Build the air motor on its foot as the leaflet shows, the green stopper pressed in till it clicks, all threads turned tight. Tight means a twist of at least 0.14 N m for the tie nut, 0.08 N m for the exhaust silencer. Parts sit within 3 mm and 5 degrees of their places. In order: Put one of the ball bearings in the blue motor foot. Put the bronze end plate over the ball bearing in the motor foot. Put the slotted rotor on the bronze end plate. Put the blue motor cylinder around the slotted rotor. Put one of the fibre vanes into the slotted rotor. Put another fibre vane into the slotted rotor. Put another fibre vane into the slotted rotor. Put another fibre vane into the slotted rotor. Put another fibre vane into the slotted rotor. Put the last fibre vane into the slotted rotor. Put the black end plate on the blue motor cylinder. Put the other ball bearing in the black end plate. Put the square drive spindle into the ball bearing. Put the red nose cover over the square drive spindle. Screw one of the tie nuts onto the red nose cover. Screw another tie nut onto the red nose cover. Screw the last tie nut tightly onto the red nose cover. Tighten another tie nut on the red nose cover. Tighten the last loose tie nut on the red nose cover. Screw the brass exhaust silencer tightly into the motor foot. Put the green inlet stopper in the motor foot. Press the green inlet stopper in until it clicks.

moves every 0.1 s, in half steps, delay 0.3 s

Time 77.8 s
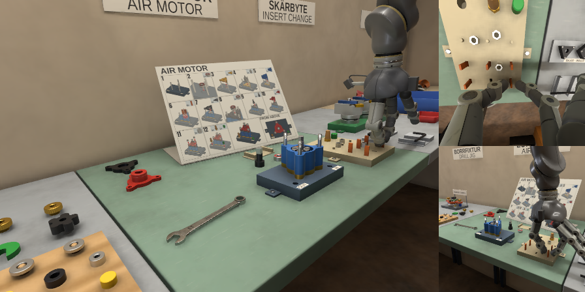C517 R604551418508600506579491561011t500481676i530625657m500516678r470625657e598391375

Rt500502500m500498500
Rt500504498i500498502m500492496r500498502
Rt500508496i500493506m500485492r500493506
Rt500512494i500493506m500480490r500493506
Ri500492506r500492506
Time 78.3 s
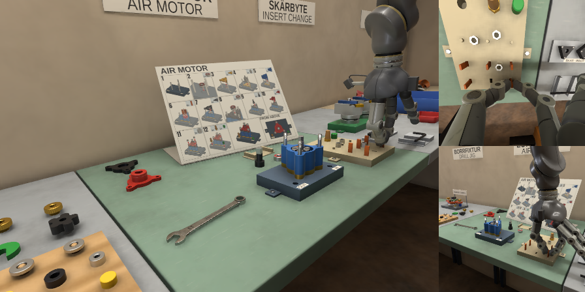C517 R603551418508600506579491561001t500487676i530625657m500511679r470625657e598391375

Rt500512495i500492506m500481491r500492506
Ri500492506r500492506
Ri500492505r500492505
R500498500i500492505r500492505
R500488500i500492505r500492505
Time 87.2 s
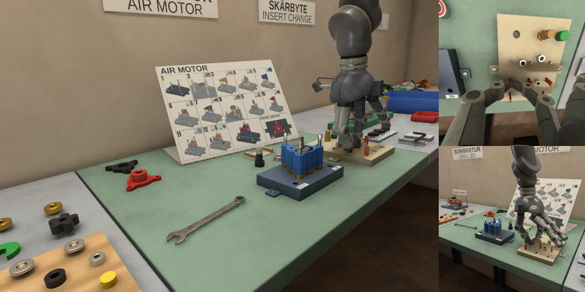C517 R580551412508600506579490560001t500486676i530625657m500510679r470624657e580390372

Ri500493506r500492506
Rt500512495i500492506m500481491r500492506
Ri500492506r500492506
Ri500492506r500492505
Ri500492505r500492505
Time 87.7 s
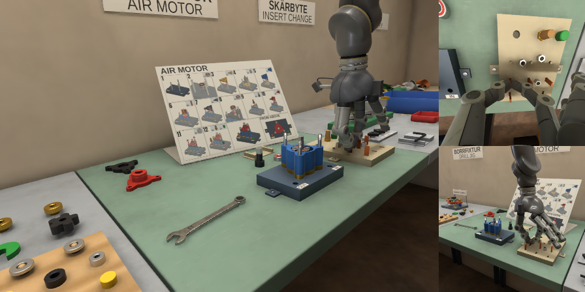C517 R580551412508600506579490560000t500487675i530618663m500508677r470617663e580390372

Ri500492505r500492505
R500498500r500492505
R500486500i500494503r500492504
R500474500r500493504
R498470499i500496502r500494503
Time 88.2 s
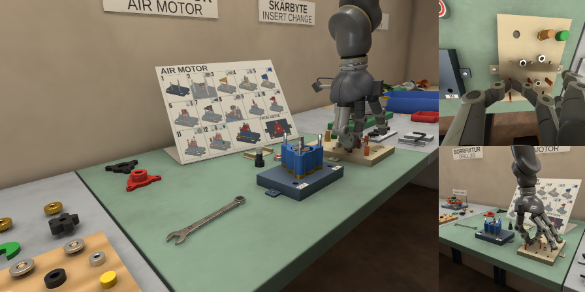C517 R580551412508600506579490560000t500487675i530605672m500508678r470605671e580390372

R495468496500498500500i500496502
R476464483500492500500
R455458472500484500500
R434454460500476500500
R418452450499470502500
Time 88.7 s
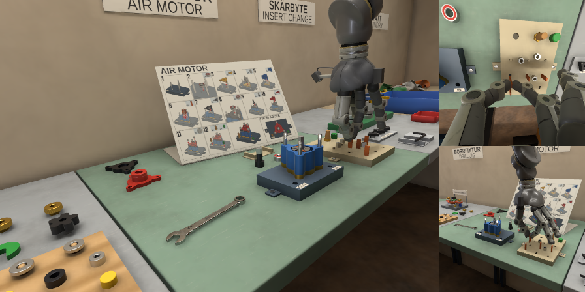C517 R579543412508600506578490561000t500487675i530598675m500508678r470595676e580385369

R412454444499464502500i500498500e475458449
R410456443500462500500e475464449
R408460442500464500500
R408466442500468500500
R420482451498474499500
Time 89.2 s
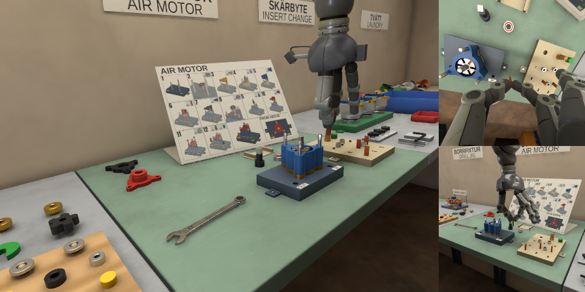C517 R558531399505600509559490580000t500487675i530595676m500508678r470595676e574373356

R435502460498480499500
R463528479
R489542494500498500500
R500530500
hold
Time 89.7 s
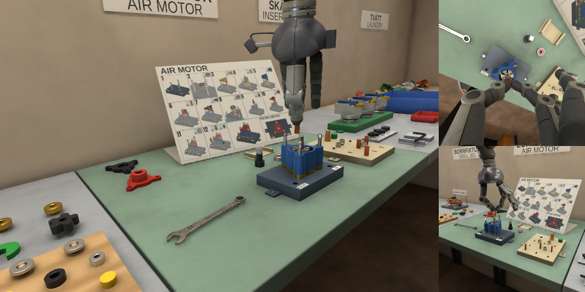C517 R537526386503599510537490592000t500487675i530595676m500508678r470595676e565368345

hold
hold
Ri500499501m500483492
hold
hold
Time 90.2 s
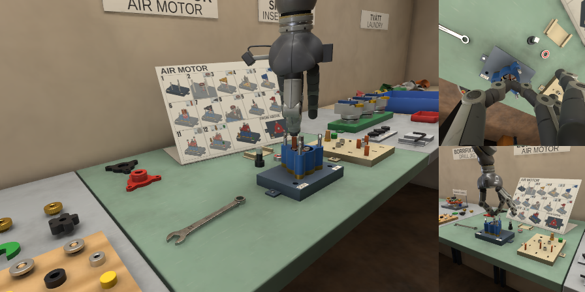C517 R537531385503599510537490592000t500488675i530595676m500506677r470595676e560372347

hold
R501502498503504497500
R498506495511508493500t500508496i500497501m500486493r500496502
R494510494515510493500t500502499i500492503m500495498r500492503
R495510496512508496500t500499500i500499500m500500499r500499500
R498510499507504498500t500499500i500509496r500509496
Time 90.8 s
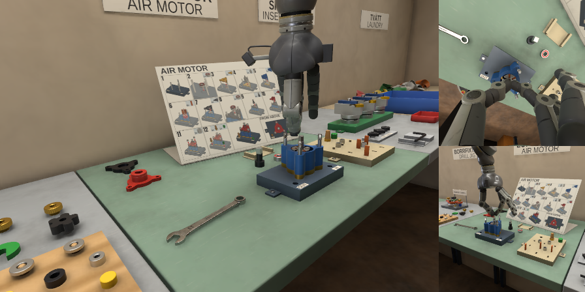C517 R537531386504599510538489592000t500488675i530594677m500506677r470595676e559372346

R502510501i500515493r500515493
R502510501i500514493m500498500r500513493
R500510500t500503499i500511494m500495499r500510494
R500512500t500500501i500522485m500501502r500522485
R500512500t500502501m500501501
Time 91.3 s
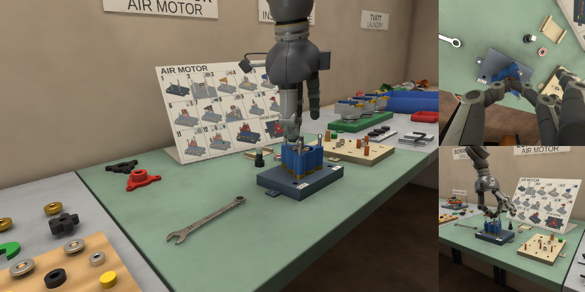C517 R536534385508598518542480588000t500486675i530599674m500508677r470599674e547375339

R500508500
Rt500504500m500499500
Rt500503498i500500499m500493497r500501499
R501500498t500508496i500496503m500485493r500497502
Rt500508496i500493506m500484493r500491507
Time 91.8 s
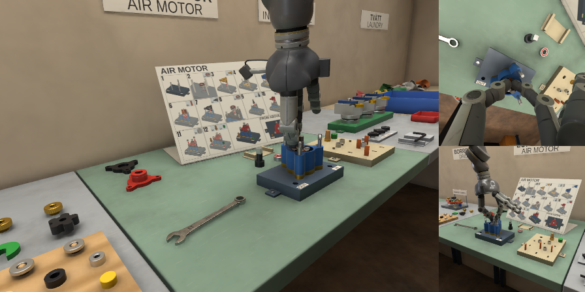C517 R536537385508598518542480588000t500487676i530623658m500509679r470623659e546377340

Rt500506497m500488494r500495504
R500500500t500500499i500500501m500498498r500505496
Rt500493500i500505496m500508500r500509493
Rt500491501i500506495m500511501r500507494
Rt500493501m500510501r500505496
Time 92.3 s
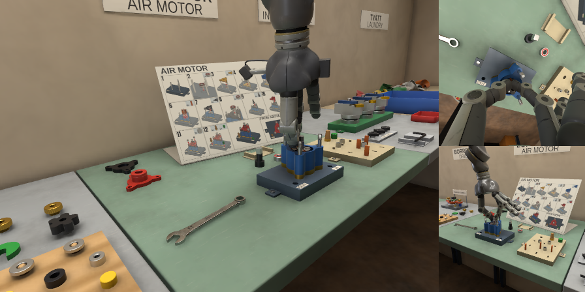C517 R536537385508598519542480588000t500489675i530619662m500507678r470612667e545377340

Rr500505495
R502488501500498500500m500502500
R504466501498492499500
R515456505494478498500m500499500
R535464514491458497500t500501500
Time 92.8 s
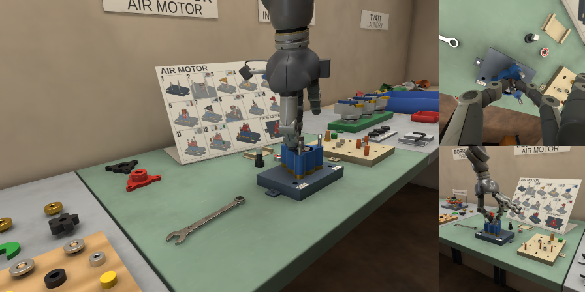C517 R536537385508598518542480588014t500481676i530623658m500518678r470622659e545377340

R548476521489446496500
R550486522489440496500m500499500e596486553
R548492519488438498500e595494550
R548494519488438498500e587500543
R545498518490438499500e582504539
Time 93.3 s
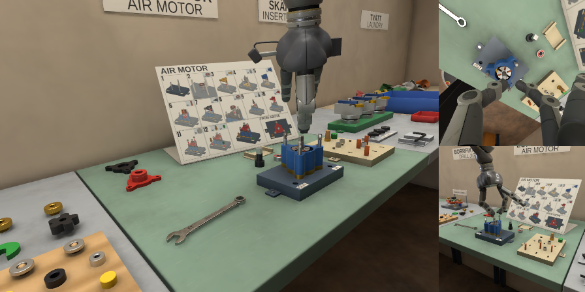C517 R543528387506599515515484598014t500480676i530624658m500517678r470625657e561370344

R543502517492438499500e579508536
R541502516492438499500e576510531
R540502518494436500500e575512528
R540504518496436501500e574516526
R541506516495436502500
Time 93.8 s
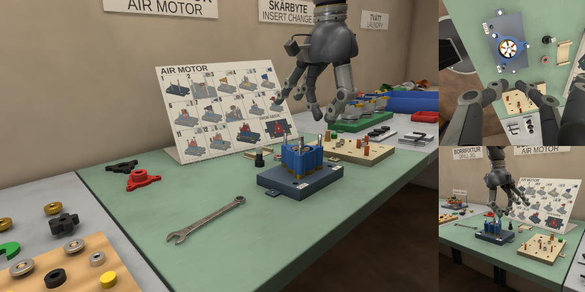C517 R555527392501600508456494590012t500481676i530624658m500517678r470625657e584370355

R539508516495438502500
R539510516495438502500
R539510516495436502500
R541512516496436505500
R541514516496438505500
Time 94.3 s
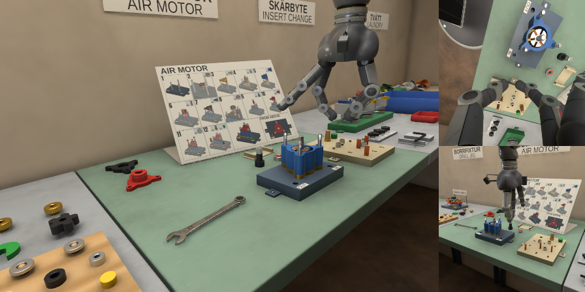C517 R566528397497600502412497548012t500481676i530624658m500517678r470625657e605374362

R541518516497438508500
R541522516499436508500
R543528517502436505500
R538536513503440503500
R526544511504446501500
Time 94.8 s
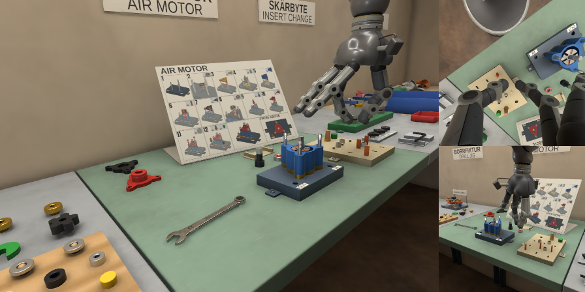C517 R577532401493600495401493490012t500481676i530624658m500517678r470625657e624383366

R515542505504458501500e519538517
R508522503504478501500
hold
R498498499500500500500
R498500499
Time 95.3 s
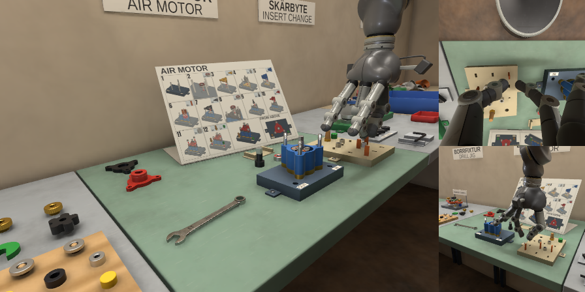C517 R586542404493600494420490440012t500481676i530624658m500517678r470625657e635394370

hold
hold
R499516497500502500500
R499534497500504500500
R500538500
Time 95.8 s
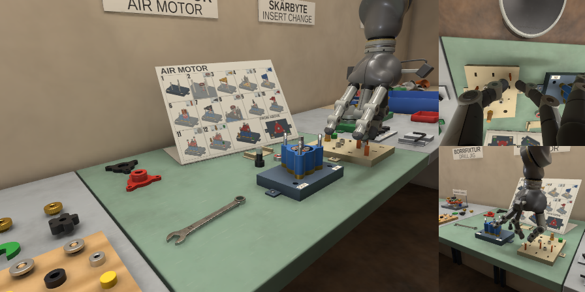C517 R586543405492600494422490438012t500481676i530624658m500517678r470625657e635395370

R500530500
R501516498
R500504500
hold
Rt500504500m500495500
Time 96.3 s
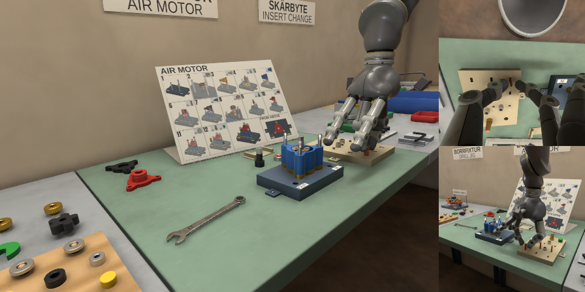C517 R586550404492600494421490440012t500481676i530624658m500517678r470625657e634399373

Rt500505500
Rt500505500m500494500
Rt500505500m500494500
Rt500505500m500494500
Rt500502499m500496498r500500501
Rt500506497i500498501m500489494r500496504
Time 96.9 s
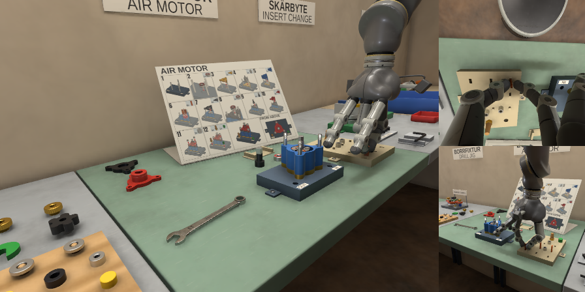C517 R586551404492600494421490439004t500485676i530624658m500512678r470625657e634400374

Rt500511494i500494505m500481490r500493506
Rt500513494i500491507m500480490r500493506
Ri500493505r500492506
Ri500495503r500492506
Ri500499501r500492506
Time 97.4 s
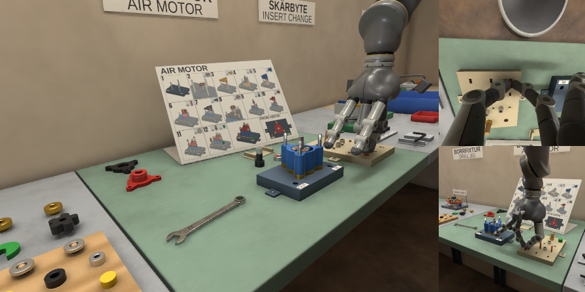C517 R586551404492600494421490440000t500487676i530619662m500509678r470621660e634400374

Ri500501499r500492505
R500498500r500492505
R500488500r500492505
R500474500r500492504
R498468499
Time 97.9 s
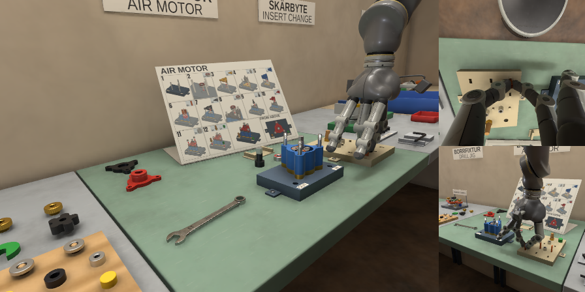C517 R586551404492600494421490439000t500488675i530606672m500509678r470609669e634400374

R495466496500498500500
R480456491500492500500r500495502
R460446480500484500500
R438442470499476497500
R418440461499470497500
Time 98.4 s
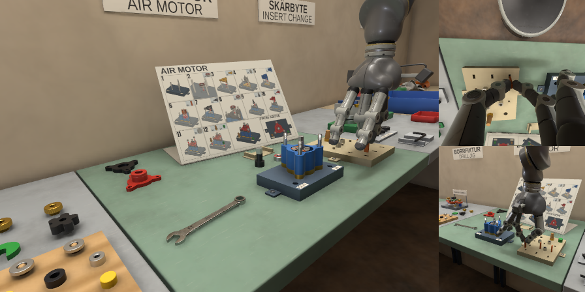C517 R585544404492600494421490439000t500488675i530603674m500509678r470599674e634395371

R407444457498464499500e458470492
R406452454498464499500e458480498
R405460452498464499500e451486502
R402470453500466500500e447492507
R415496458499474502500e450508516
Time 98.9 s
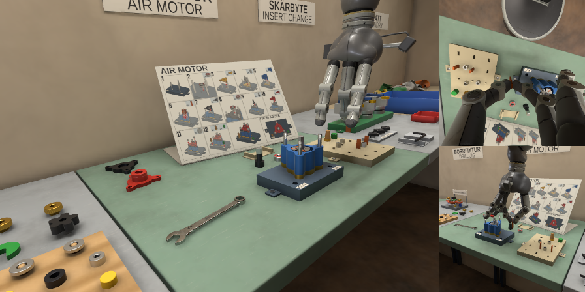C517 R567529395495600493438491422000t500488675i530602674m500509678r470595676e625384367

R437522467499482502500
R467542484499490502500
R489546496
R500530500
hold
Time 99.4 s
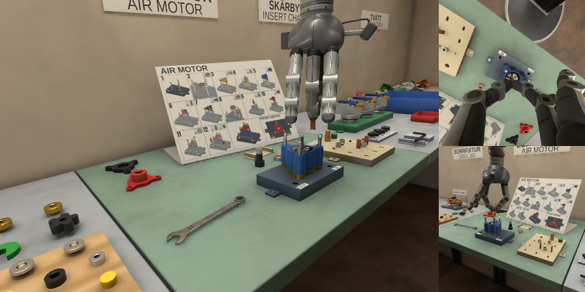C517 R544525384497600491462491408000t500488675i530602674m500509678r470595676e611384370

hold
hold
hold
hold
R500504500498500499500
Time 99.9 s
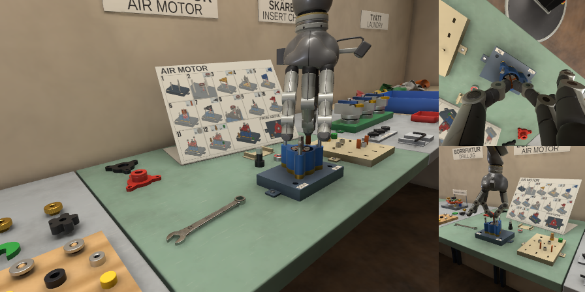C517 R543531383497600491463491407000t500488675i530602674m500509678r470595676e608388373

R500508500496498501500
R502512501
R502512501
R500510500
R498510499
R500510500
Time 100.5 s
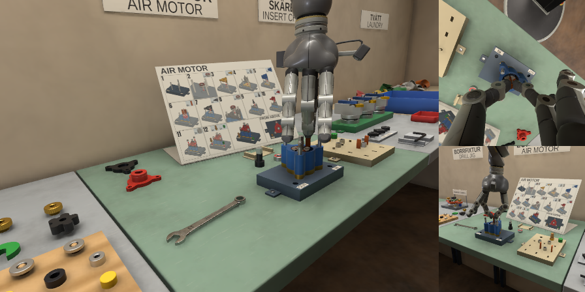C517 R543533383497599489464489407000t500488675i530602674m500509678r470595676e609390374

R500510500
R500510500
R500510500
hold
hold
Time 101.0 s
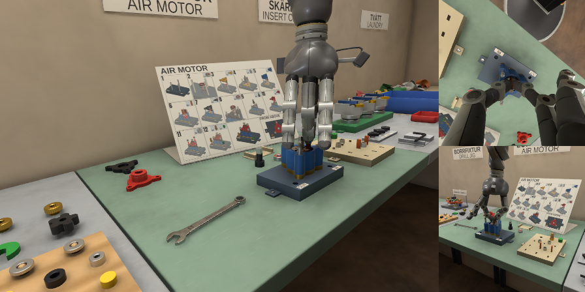C517 R543536383497599489464489407000t500488675i530602674m500509678r470595676e608392375

hold
Rt500506498i500503498m500490496
Rt500499500i500501500m500499500
Rt500498500m500501500
Rt500497500m500503500
Rt500497499m500504499
Rt500496500i500506496m500505500r500509496
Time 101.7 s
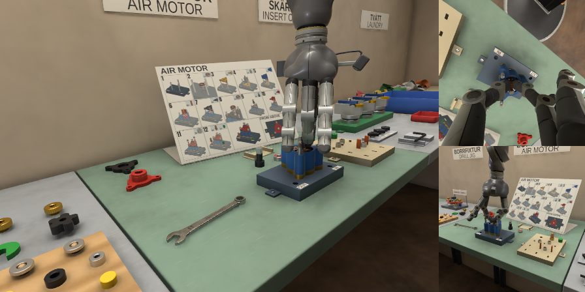C517 R543537383497599489464489407000t500487676i530602674m500510678r470595676e607392376

Rt500497500i500513491r500517491
Ri500513491r500517490
R501488503i500512491r500516489
R504466508i500510492m500501500r500514490
R517460529500506500500i500507494r500511492
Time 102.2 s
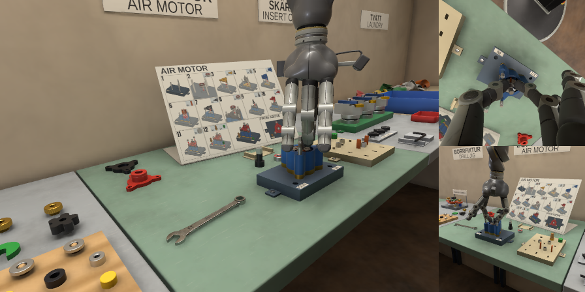C517 R543537383497599489464489407010t500482675i530608670m500515678r470603672e607392376

R539472564502514501500i500505496
R562490589502520501500t500499500m500501500r500502498e554510498
R575504594502526501500e557520501
R583514588502528501500i500501499e552522501
R589518580503528499500e551522501
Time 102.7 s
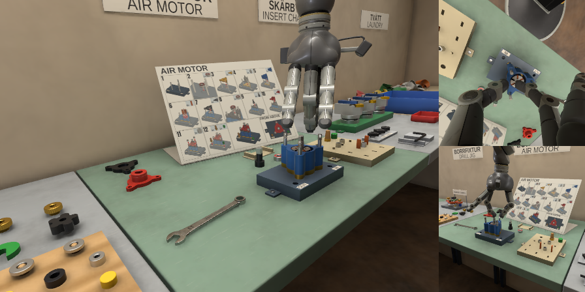C517 R547530390496599490460489409012t500482676i530623659m500517678r470623658e613389373

R593522573503530499500
R598526566502530501500
R601528557502528501500
R602530548501524498500
R587530535501518498500
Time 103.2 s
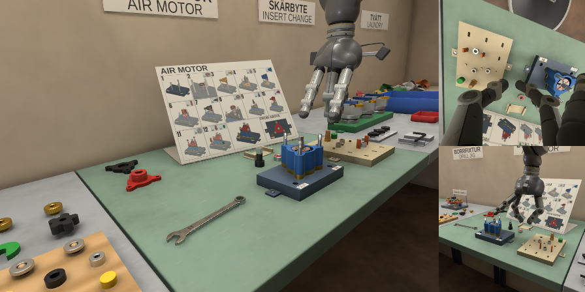C517 R570534414494600493437490423013t500481676i530624657m500517678r470624657e628395373

R567530521500514500500
R541522510500508500500
hold
hold
R498500499
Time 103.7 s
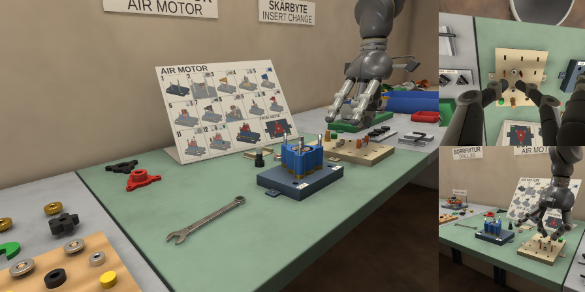C517 R595542425492599494423490437013t500481676i530625657m500517678r470624657e640403372

R500500500
hold
hold
hold
R498514499500502500500
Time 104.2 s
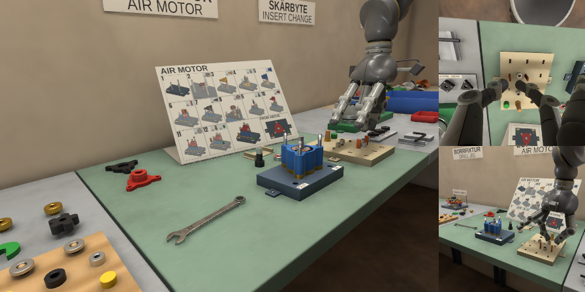C517 R597543426492600494422490438013t500481676i530625657m500517678r470624657e640403372

R500530500502504501500e504522508
R500532500e506524508
R500526500
hold
R500504500
hold
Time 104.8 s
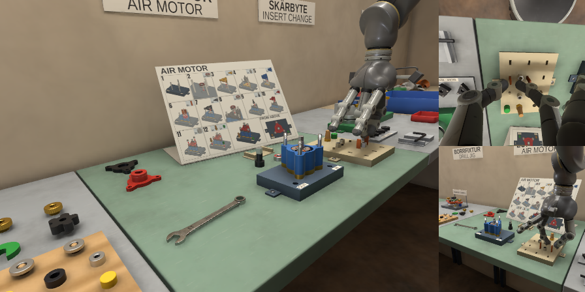C517 R597548426492600495421490440013t500481676i530625657m500517678r470624657e641407374

Rt500504500m500496500
Rm500495500
Rt500504500m500495500
Rt500504500m500494500
Rt500504500m500495500
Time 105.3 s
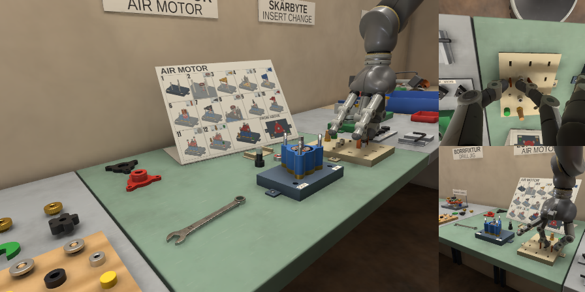C517 R597550426492600495421490440012t500481676i530625657m500517678r470624657e641408374

Rt500504501m500495500
Rt500502499m500495498
Rt500506497i500496504m500487494r500495504
Rt500511494i500493506m500480490r500493506
Rt500512494i500493506m500480490r500492506
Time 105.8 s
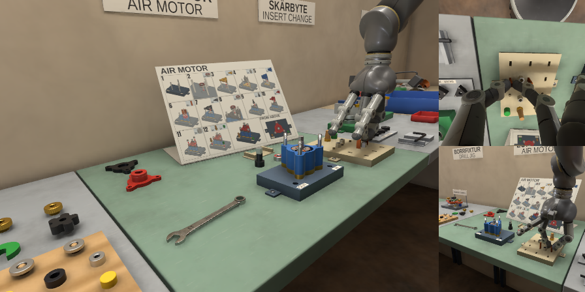C517 R597550426492600495421491440001t500486676i530625657m500510679r470624657e641408374

Rt500513494i500492506m500480490r500492506
Ri500492506r500492506
Ri500492506r500492505
Ri500492505r500492505
Ri500493504r500492505
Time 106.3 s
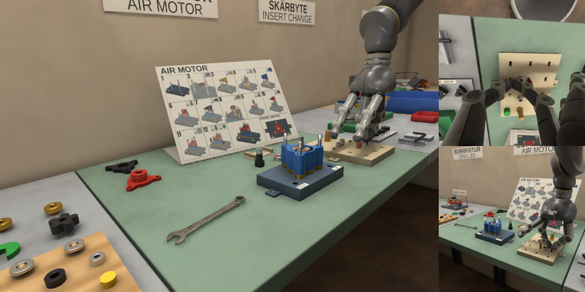C517 R597550426492600495421491440000t500487675i530617664m500509678r470615664e641408374

R500498500i500495503r500492505
R500488500i500494503r500492504
R500474500i500494503r500493503
R498468499500502500500
R492468493500506500500i500495502r500497502
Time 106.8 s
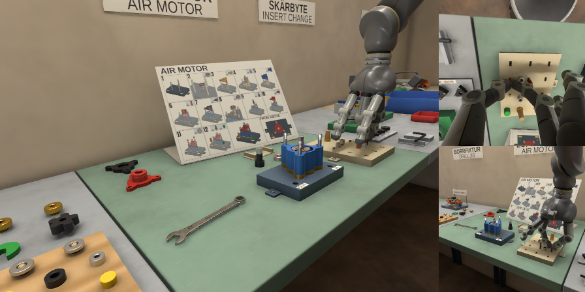C517 R597550426492600495421491440000t500487675i530605671m500509678r470603672e641408374

R471466479501518498500
R451464464501532498500i500496502r500498501
R434462452501546498500
R427464447501558496500
R427466447501562498500e431440484
